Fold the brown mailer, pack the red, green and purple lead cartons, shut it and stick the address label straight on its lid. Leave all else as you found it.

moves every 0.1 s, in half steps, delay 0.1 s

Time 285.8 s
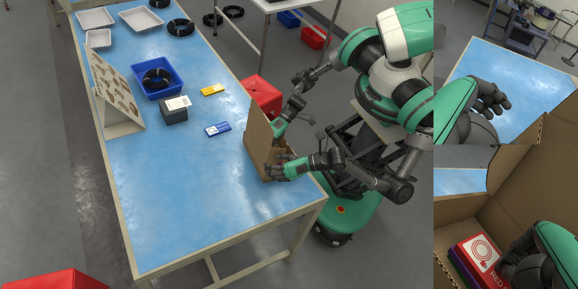C549 R560744458484598485428478434000t513549621i520549625m503550624r487551622l472553610e611731557 L552715418446552566575494566045t512482624i521423626m504422625r487422622l472420609e668736402

L476498529499536496500t503500501i500503500m500503500r500503500l500503500
Rm500502502 L480498521501528496500t501491499i500504499m500502499
Rt500495500i501503501m499502502 L484498516499520496500t501480497i499508498m500504499r500505500l500505500
L488500514499516496500t502473494i499512497m500506498
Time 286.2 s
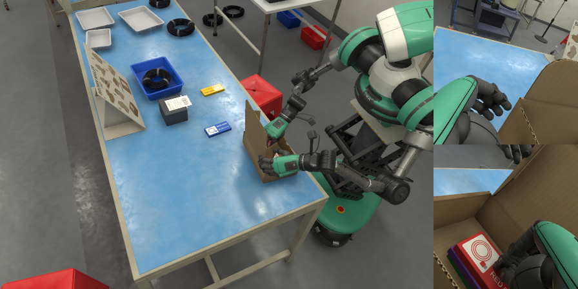C549 R559744458484598485428478434000t513546621i522548625m503549624r487551622l472553610e611731557 L549714423464554576588492547049t515487625i521424626m504424625r487423622l472421609e661730399

Ri502504501 L488500514499514498500t502475494i499512498m501507499r500505500l500505500
Rt499496501 L488500514499514498500t502480494i500512498m501506499r500504500l500504500
Rt499496501m499503503 L487498513499514498500t501491498i500508499
Rt499496501 L490498508499512498500t501493498i500509498
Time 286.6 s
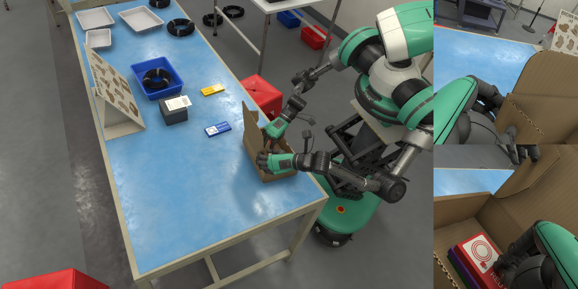C549 R559744457484598485428478434000t513545620i523548625m503549624r487551622l472553610e611731557 L547714427476555580593490535014t516462620i520434624m504431623r487429622l472428609e656728399

L493498504498510501500t502493498i500508498m500501500
Rt499496501m499504503 L494500502498508501500t502495498i500506498
L492500501500508500500t502492497i500506498
Ri502505502 L492500501500506500500
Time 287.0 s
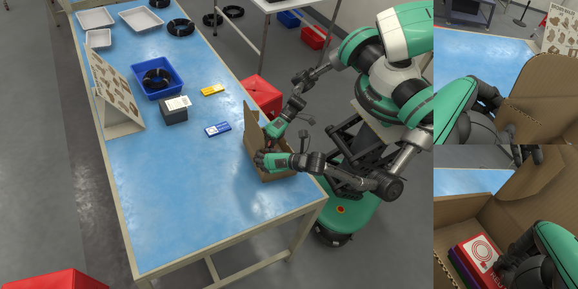C549 R559744458484598485428478434000t513544620i523547625m503548624r487551622l472553610e611731557 L546714428483556581596490527010t515460620i520438623m505433623r487431622l472429609e653726399

L492498501500506500500t501493498i500508499m500505500r500505500l500505500
L494498500500508500500t501498500i500505499r500508500l500508500
L494500500500508500500t501500501i500504500m500503501
Ri499501500 Lm500502501r500505500l500505500
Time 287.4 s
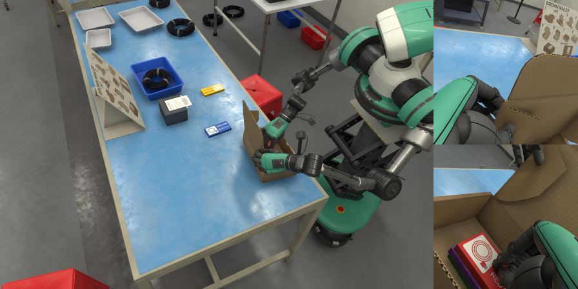C549 R559744458484598485428478434000t513543620i524550626m503548624r487551622l472553610e611731557 L545714428486556582597490523007t515460620i520440623m505436623r487433622l472431609e650724399

Ri499500500 L496500501t501494499i500504500m500502500r500503500l500503500
Ri499500500 Lt502490497i500505499m500503499
Rt498499500 Lt502487495i500507498m500503499
Ri499500500 Lt503486494i500509497
